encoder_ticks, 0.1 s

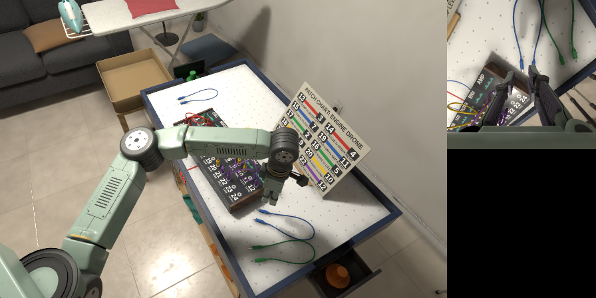R joints -29 98 84 86 83 97 12, 775 -142 889, 1 0 -100, -94 -34 -1, 26. Torso joints 615. Base. Camera 348 -314 1660, 47 41 -78, 66 -75 0
1719,3162,2998,3030,2995,3149,2184,26,615,0,0,2048

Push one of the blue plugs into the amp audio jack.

1714,3122,3035,3044,3027,3113,2203,26,615,0,0,2048
